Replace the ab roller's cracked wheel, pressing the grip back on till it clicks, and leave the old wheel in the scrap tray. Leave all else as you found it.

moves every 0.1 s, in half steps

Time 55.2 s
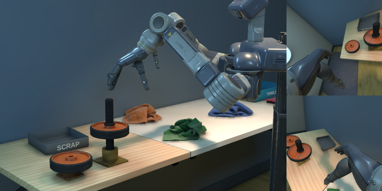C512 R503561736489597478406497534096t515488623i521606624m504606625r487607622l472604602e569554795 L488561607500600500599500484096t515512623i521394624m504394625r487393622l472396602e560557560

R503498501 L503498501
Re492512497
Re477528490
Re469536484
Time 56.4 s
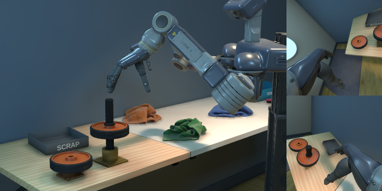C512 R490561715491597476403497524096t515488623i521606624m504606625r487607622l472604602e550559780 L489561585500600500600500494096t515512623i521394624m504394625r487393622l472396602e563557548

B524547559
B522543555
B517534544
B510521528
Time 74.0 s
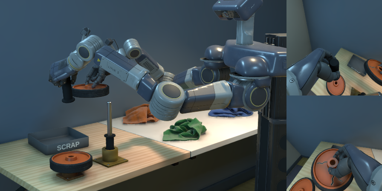C512 R442579707451578460437500578022t515521624i515572625m506545563r490543556l478542551e528585753 L431561631501570572600500498025t515476624i524439625m505435625r490457556l478458550e519564563

R445550546501530502500
R444558549501522502500e499522489
R446566548500514500500e504522494
R447568545500508500500e505524493
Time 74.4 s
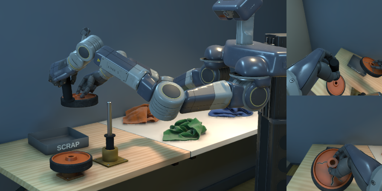C512 R429593718446578468449500586022t515521624i515572625m506545563r490543556l478542551e528590751 L431561631501570572600500498025t515476624i524439625m505435625r490457556l478458550e519564563

R449570544501506502500e501524488
R450570543501506502500e500524487
R449570544e494518485
R449570544500504500500e488512481
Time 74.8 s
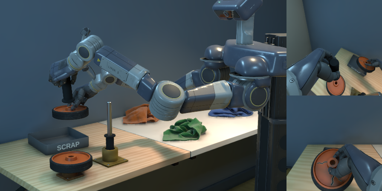C512 R417609728445578470453500588022t515521624i515572625m506545563r490543556l478542551e528594748 L431561631501570572600500498025t515476624i524439625m505435625r490457556l478458550e519564563

R450568543500506500500e484510477
R451564541499506503500e480506474
R457558538499504503500e478502475
R465548532501504502500e476498474
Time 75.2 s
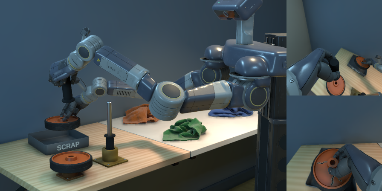C512 R406624738444578472456500590022t515521624i515572625m506545563r490543556l478542551e525596744 L430561631501570572600500498025t515476624i524439625m505435625r490457556l478458550e519564563

R472538524501504502500e476496476
R480526517
R488514511500502500500
R494506505
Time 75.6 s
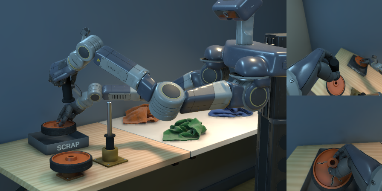C512 R402629741443578473458500591022t515521624i515572625m506545563r490543556l478542551e521595740 L431561631501570572600500498025t515476624i524439625m505435625r490457556l478458550e519565563

hold
hold
hold
hold
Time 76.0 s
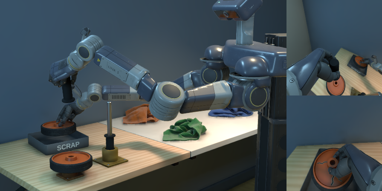C512 R401630742443578474458500591022t515521624i515572625m506545563r490543556l478542551e521595739 L431561631501570572600500498025t515476624i524439625m505435625r490457556l478458550e519564563

hold
hold
hold
R504494498
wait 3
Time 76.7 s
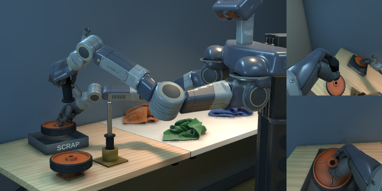C512 R401629742443578474458500591022t515521624i515572625m506545563r490543556l478542551e521595740 L431561631501570572600500498025t515476624i524439625m505435625r490457556l478458550e519565563

R504514498
R502534499
R501554497
R502562499
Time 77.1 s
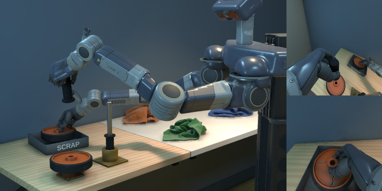C512 R401639741443578473458500591022t515521624i515572625m506545563r490543556l478542551e521598737 L431561631501570572600500498025t515476624i524439625m505435625r490457556l478458550e519565563

R504550498
R504528498
R504512500
hold
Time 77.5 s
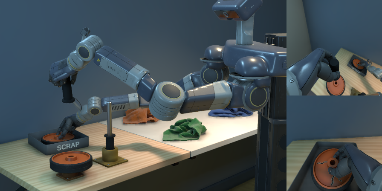C512 R401645741443578473458500591022t515521624i515572625m506545563r490543556l478542551e521600735 L431561631501570572600500498025t515476624i524439625m505435625r490457556l478458550e519564563

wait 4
Rt500506499i501493499
R504494498t499500500i500499500
R504482498t500499500i500502500
R503464496t501498500i500503500
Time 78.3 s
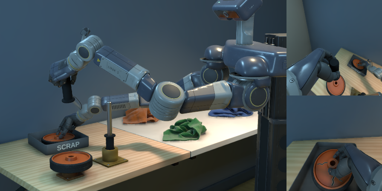C512 R401643741443578474458500591025t515519624i515573626m506545563r490543556l478542551e521600735 L430561631501570572600500498025t515476624i524439625m505435625r490457556l478458550e519565563

R506440486500498500500t501497500i500504500e498480514
R514426470500496500500t500490500i500510500m500499504r500499502l501498502e501480520
R521426444500492500500t500492500m500499506r500498506l500499503e503488514
R525436426500490500500m500500506l501498505e502494508
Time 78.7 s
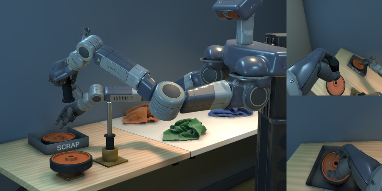C512 R404628732444578471454500589037t515511624i515583626m506544568r490541560l478541554e522597740 L431561631501570572600500498025t515476624i524439625m505435625r490457556l478458550e519564563

R528440418500490500500t500498500m500500506l500499504
R528440418502490499500m500499505r500500502 Lt499486497i498506498m501509497
R528440418502488499500m500499504r500500502l500500502
R527440417499488498500r500500502e485480492
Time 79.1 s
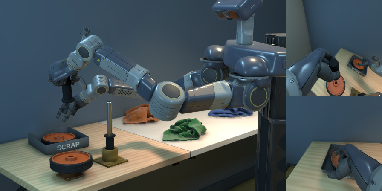C512 R410615714447578468447499585038t515510624i515584626m506543574r490541564l478540557e522596740 L431561631502570572600500498025t513476624i523439625m506434625r490457556l478458550e519564563

R528440418499488498500r500500502l501500502e481478489
R527442417500488500500r500500502e479478486
R528448414500488500500e477478481
R530458410502488499500l500499501e476482476 Lt502485497i499505499
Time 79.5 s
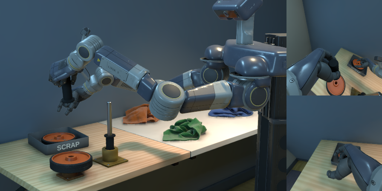C512 R416603696450579463440500580038t515510624i515584626m506543574r490541566l479540559e518591738 L431561631501570572600500498025t513477624i523439625m506434625r490457556l478458550e519564563

R533478407501488497500e478492471
R532498405499488498500e481500467
R530520406500488500500e487512466
R529540411502488499500e491520464 L504498500
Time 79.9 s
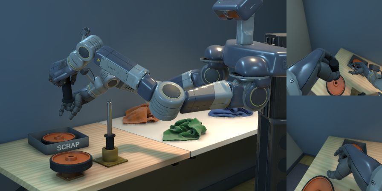C512 R422605675454579459433500574038t515510624i515584626m506543574r490541566l479539560e514591731 L431561631501570572600500498025t514476624i523439625m506434626r490457556l478458550e519564563

R528554418502488499500e496526466
R528560423500490500500e499528467
R526562424500490500500e499528467
R525564426500490500500e500528464
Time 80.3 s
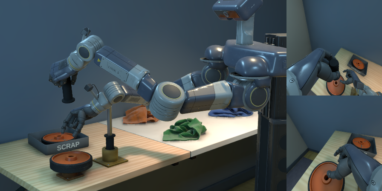C512 R428619657458580456427499569038t515510624i515584626m506543574r490541566l479539560e514597724 L431561631501570572600500498025t514476624i523439625m506434626r490457556l478458550e519565563

R523566439499492498500e503528467
R516564453500494500500e507526474
R510554475500496500500e507520483
R505538493e505514493 Lt503486497i499506498
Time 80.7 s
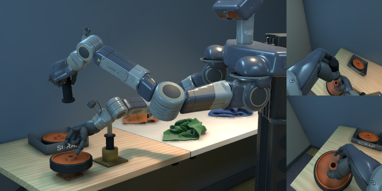C512 R431632648460580455425500566038t515510624i515584626m506543574r490541566l479539560e515603718 L431561630501570572600500498025t514476624i523439625m506434626r490457556l478458550e519564563

R503520501
hold
hold
hold
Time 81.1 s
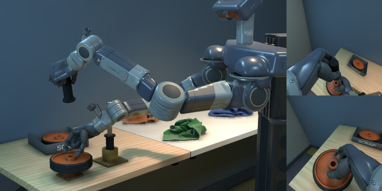C512 R431634648460580455425500566038t515510624i515584626m506543574r490541566l479539560e515604718 L431561631501570572600500498025t516477624i523439625m506435625r490457556l478458550e519565563

hold
Lt500485496i499505498
R502498504
hold
hold
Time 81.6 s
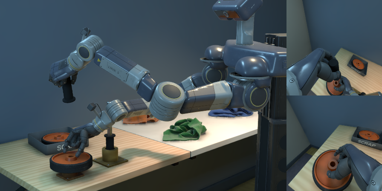C512 R431634649460580455425500566038t515510624i515584626m506543574r490541566l479539560e516604719 L431561631501570572600500498025t515476624i523439625m506435625r490457556l478458550e519565563

hold
R503510501t500505500i500495500
R503518501
R503518501t500505500i500495500
R503512501t500504500i500495500
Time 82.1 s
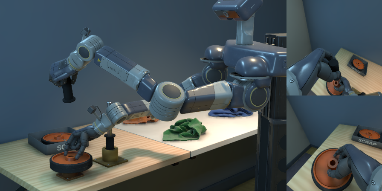C512 R431637649460580454425500566031t515514624i515579626m506543574r490541566l479539560e516606718 L431561631501570572600500498025t515476624i523439625m506435625r490457556l478458550e519565563

R503506501t500503500i500495500
Rt500503500i500494500
Rt500504500i500494500
Ri500494500
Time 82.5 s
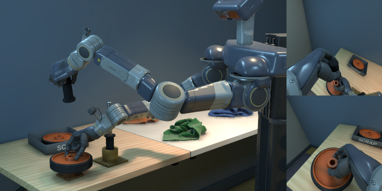C512 R431637649460580455425500566025t516518624i515573626m506543574r490541566l479539560e517606718 L431561631501570572600500498025t515476624i523439625m506435625r490457556l478458550e519565563

Rt499504500i500494500
Rt499500500i500496500 Lt499486497i500505499m500509496
Rt500506499i501494498l500500499
Rt500512498i501489497m500500497r500500497l501500498
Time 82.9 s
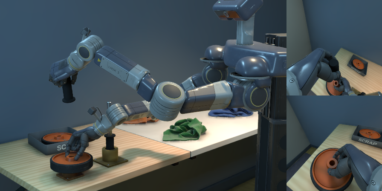C512 R431637649460580455425500566024t516518624i515570626m506543574r490541566l478539560e517606718 L431561631501570572600500498025t515476624i524439625m506435625r490457556l478458550e519565563

Rt501516497i502486496l501501497
Rt500515497i501486497m500500497r500500497
Rt500515497m500500497r500500497l501500497
Rt500513498i501487497m500500497r500500497l500500498
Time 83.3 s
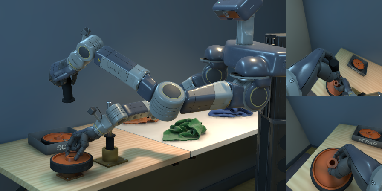C512 R431637649460580454425500566022t516519624i515570625m506543570r490541562l479539556e517606718 L431561631501570572600500498025t514477624i524439625m507435625r490457556l478458550e519565563

R503498501t500515497i501485496m500500497r500500497l500500498
R503482501m500500497r500500497l500500498
R504462503t501513498i502488497m500500497l500501498
R510432511500496500500t501511498i502489498m500500497r500501497l500501498e489472519 Lt501485497
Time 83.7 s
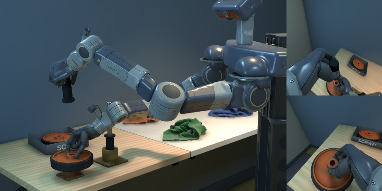C512 R431634649461580455425500566022t515519624i514570625m506543566r491540559l479540553e516605719 L431561631502570572600500498025t514477624i524439625m507435625r490457556l478458550e519565563

R520408521500490500500t501506499i501494499e493466535
R528398533500486500500t501508499i501492499m500501498r499501499l500501499e500470543
R533400537500484500500t501510499i501490498r499501499e502468548
R533400537500484500500t502511498i502489497m500501499l500501499e502462548
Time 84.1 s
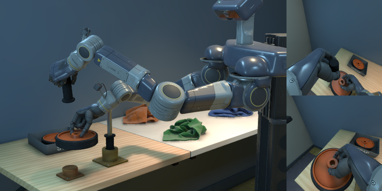C512 R436616654464580452420500560023t515519624i515570626m506544564r490541557l478541552e516598728 L431561631501570572600500498025t514477624i524439625m507435625r490457556l478458550e519565563

R533398537500482500500t502513498i502487497r500502499e504462543
R533398537500482500500t502514498i502486497e505462540
R533400537500484500500t501515497e504458538
R536404540500482500500e508460537
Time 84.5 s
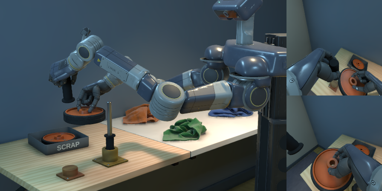C512 R444591663471580447412500548023t515519624i515570625m506545563r490543556l478542551e517589737 L431561631501570572600500498025t514477624i524439625m507435625r490457556l478458550e519565563

R542410546500480500500e516468539
R549428556500478500500i502485496e529482548
R555452564500474500500e544500554 Lt502485496
R556478566500474500500e549516547
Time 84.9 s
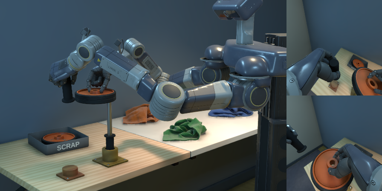C512 R454576675481580443405500532022t515520624i515570625m506545563r490543556l478542551e523585748 L431561631501570572600500498025t515476624i524439625m507435625r490457556l478458550e519565563

R553496558500478500500e552530541
R542504546499482498500
R531506534499486498500
R523506522500492500500
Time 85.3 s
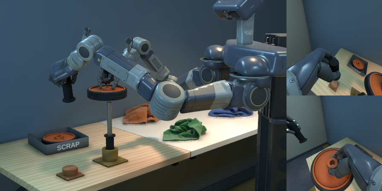C512 R464576686489580441402500518022t515520624i515570625m506545563r490543556l478542551e533590755 L431561631501570572600500498024t515476624i524439625m507435625r490457556l478458550e519564563

R515504512500496500500
R507500505
hold
hold
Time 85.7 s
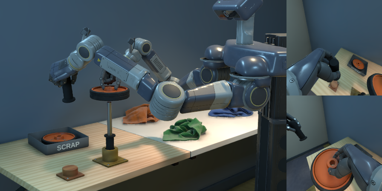C512 R465577688490580440401500516022t515520624i515570625m506545563r490543556l478542551e535592755 L431561631501570572600500498024t515476624i524439625m507435625r490457556l478458550e519564563

hold
hold
R504498498
hold
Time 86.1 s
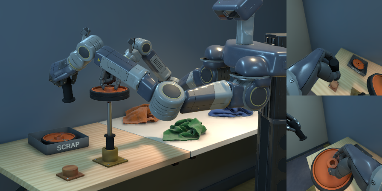C512 R465577688490580440401500516022t515520624i515570625m506545563r490543556l478542551e535592755 L431561631501570572600500498024t515476624i524439625m507435625r490457556l478458550e519564563

hold
R501506497
R500514496
R501514497498498501500
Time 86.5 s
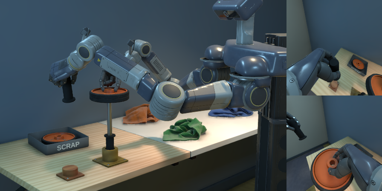C512 R465579687490580440401500516022t515520624i515570625m506545563r490543556l478542551e535593755 L431561631501570572600500498024t515476624i524439625m507435625r490457556l478458550e519564563

R502512499
R502512499
R502512499
R502510499t503515497i502486497
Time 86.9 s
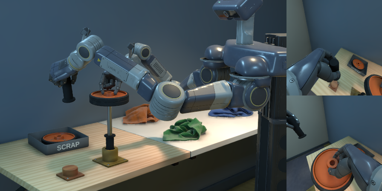C512 R465582688491579440401500515022t515520624i515570625m506545563r490543556l478542551e537596754 L431561631501570572600500498024t515476624i524439625m507435625r490457556l478458550e519564563

R503508501
hold
R504500498
hold
